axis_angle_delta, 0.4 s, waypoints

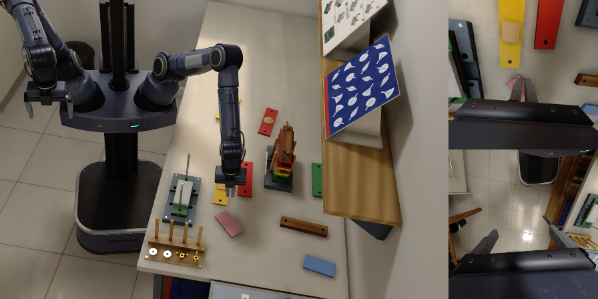R 391 -212 382, 0 0 -100, 0 100 0, 110. L 517 399 90, 7 11 -99, 26 96 12, 7. Base. Camera 1623 23 1535, -66 19 -72, 15 98 13

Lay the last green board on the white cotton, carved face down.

right position: 0.0 0.0 0.0
left position: 2.9 10.5 -0.2; rotation: 0.90 -0.36 0.24 0.8; gripper: 0.0
base: 0.0 0.0 0.0
